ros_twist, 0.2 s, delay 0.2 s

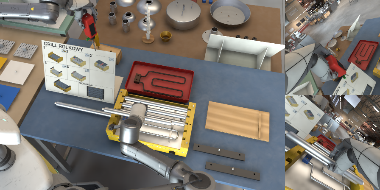R 554 -58 175, 23 11 -97, 86 45 25, 19, tips 16 33 134, 25 67 135, 6 68 135, -12 67 132. L 643 298 479, 0 0 -100, -100 0 0, 36, tips 14 -24 134, 26 -75 135, 7 -76 135, -11 -47 60. Base. Camera 148 -504 1280, 38 39 -84, 66 -75 -4

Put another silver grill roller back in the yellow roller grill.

right_twist: {linear: {x: 0.038, y: -0.067, z: -0.065}, angular: {x: 0.04, y: -0.04, z: 0.01}}
right_gripper: {position: 0.004}
right_thumb: {thumb_x: 0.000, thumb_y: 0.000, thumb_z: 0.000}
right_index: {index_x: 0.000, index_y: 0.000, index_z: 0.000}
right_middle: {middle_x: 0.000, middle_y: 0.000, middle_z: 0.000}
right_ring: {ring_x: 0.000, ring_y: 0.000, ring_z: 0.000}
left_twist: {linear: {x: 0.000, y: 0.000, z: 0.000}, angular: {x: 0.00, y: 0.00, z: 0.00}}
left_gripper: {position: 0.021}
left_thumb: {thumb_x: 0.000, thumb_y: 0.000, thumb_z: 0.000}
left_index: {index_x: 0.000, index_y: 0.000, index_z: 0.000}
left_middle: {middle_x: 0.000, middle_y: 0.000, middle_z: 0.000}
left_ring: {ring_x: 0.000, ring_y: 0.000, ring_z: 0.000}
cmd_vel: {linear: {x: 0.000, y: 0.000}, angular: {z: 0.00}}
